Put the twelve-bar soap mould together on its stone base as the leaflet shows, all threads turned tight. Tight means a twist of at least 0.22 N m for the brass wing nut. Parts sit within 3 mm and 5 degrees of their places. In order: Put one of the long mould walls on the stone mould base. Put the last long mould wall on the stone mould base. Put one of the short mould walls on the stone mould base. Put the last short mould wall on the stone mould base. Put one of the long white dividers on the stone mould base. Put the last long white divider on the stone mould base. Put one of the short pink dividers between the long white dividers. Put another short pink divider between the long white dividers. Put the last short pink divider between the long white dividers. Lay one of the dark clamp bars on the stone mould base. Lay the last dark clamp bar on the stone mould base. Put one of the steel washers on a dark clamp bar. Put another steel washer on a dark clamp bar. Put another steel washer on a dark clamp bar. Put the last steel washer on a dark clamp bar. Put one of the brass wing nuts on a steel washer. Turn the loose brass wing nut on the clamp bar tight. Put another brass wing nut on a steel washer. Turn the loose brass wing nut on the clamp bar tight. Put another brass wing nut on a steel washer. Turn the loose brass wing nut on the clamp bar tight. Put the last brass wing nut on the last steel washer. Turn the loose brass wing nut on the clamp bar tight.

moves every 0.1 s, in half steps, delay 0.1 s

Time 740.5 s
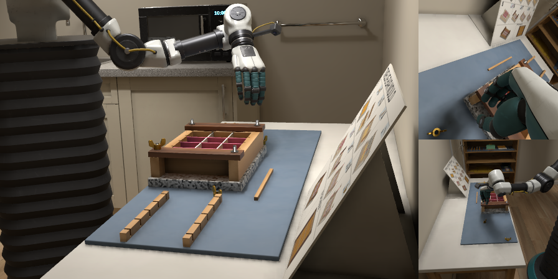C515 R526564597500600500521500402020t515529624i521564625m504564625r487565621l473567609e442533621

hold
hold
hold
hold
R502506510498490501500t500495500i500505500m500505500r500505500l500505500
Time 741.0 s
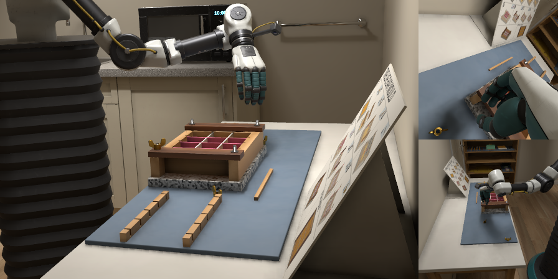C515 R526564596500600500520500402020t515529624i521564625m504564625r487565621l473567609e442533621

R505516518497480499500
R506526526497472499500m500504500
R507528529497468497500
R509532533497466497500
R510532532497464497500
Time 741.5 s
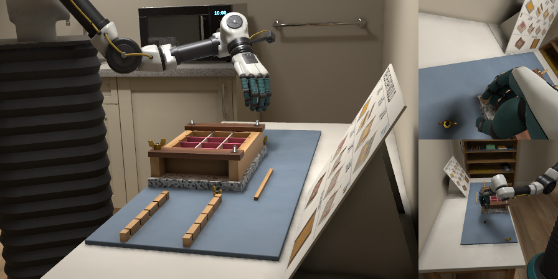C515 R528570602501600497542497409029t514525624i521569625m504569625r487570621l473572609e437536624

R510532532495464498500
R510532531497466497500
R507534523497474497500
R504536516499482498500
R501522508
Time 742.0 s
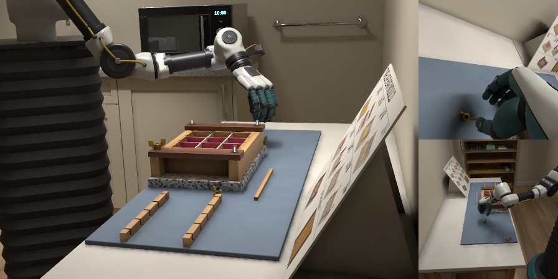C515 R531580608503600495564494423029t515525624i521569625m504569625r487570621l473572609e433539626

hold
R496498501
R496496501
hold
R496506501500496500500
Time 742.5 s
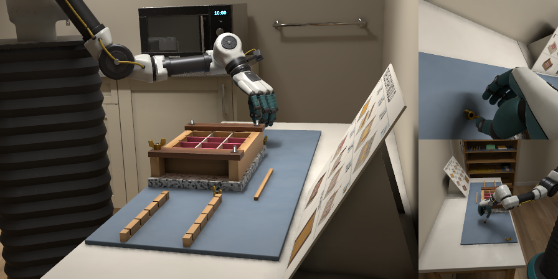C515 R531581608504600496564494424029t515525624i521569625m504569625r487570621l473572609e433539625

R496524501500492500500
R496538501500490500500t500504500i500496500m500496500r500495500l500496500
R496542501
R496540501t501502500i499500500m499500500
R498534501t501507499i500498500m500499500
